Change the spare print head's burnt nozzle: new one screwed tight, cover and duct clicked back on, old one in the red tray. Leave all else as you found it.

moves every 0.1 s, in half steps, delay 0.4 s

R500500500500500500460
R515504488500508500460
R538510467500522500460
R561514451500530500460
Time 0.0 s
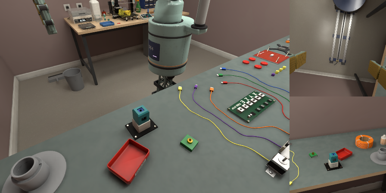C540 R389549429500600500556500417176e458376465

R572516442500532500460
R576518438500530500460
R579518434498530499460
R578518436498530499471
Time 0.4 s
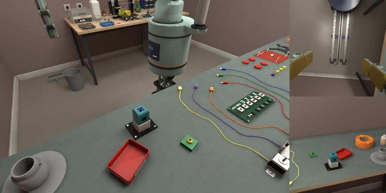C540 R393550426500600500549500413148e459376464

R579518437497532498500
R580518435497532498500
R579518437498530496500
R578518436498530496500
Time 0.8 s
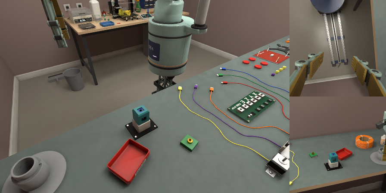C540 R411554411499600501524501403083e467375455

R578520436498530496500
R578520436497530498500
R578520436497532498500
R578518436498532496500
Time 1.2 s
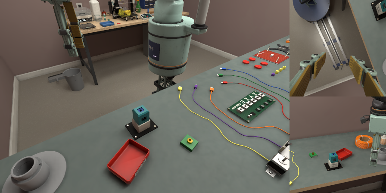C540 R429558397499600501500501400075e474376445

R578518436496530495500
R578518436495530497500
R579520437497532498500
R580520435497532498500
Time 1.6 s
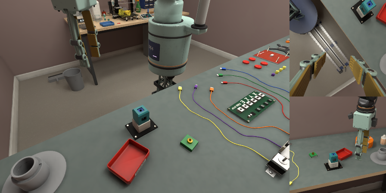C540 R446563383498600502476501403075e482378434

R578518436498530496500
R578518436498530496500
R577520433497530498500
R576520435495530497500
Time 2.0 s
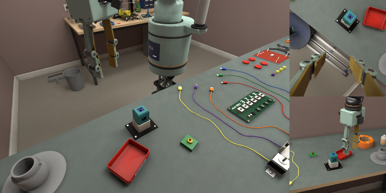C540 R464567369498600501453500412075e491380424

R574516438495532497500
R563516448497532498500
R549512458498530496500
R527506477498522496500
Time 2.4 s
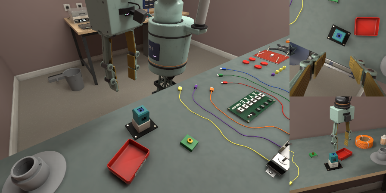C540 R481571356498600501434500425075e500385413

R508502491
R501500498
hold
R500500500498500499495
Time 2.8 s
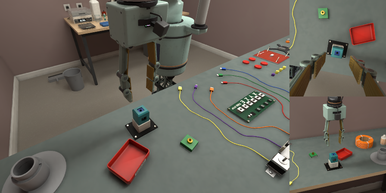C540 R493574346499600501419500441075e509389405

R499516502
R495542504
R495564504500502500500
R496570507
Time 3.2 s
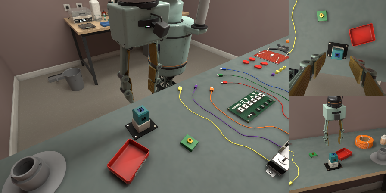C540 R494574345500600500417500444075e509389405

R496568507
R497564505
R499554502
R500542500
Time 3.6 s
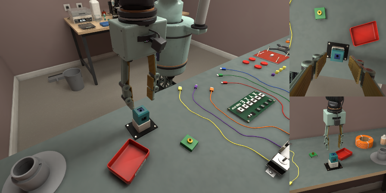C540 R493584346500600501416500445070e507394400

R500526500
hold
hold
R500500500498502499466
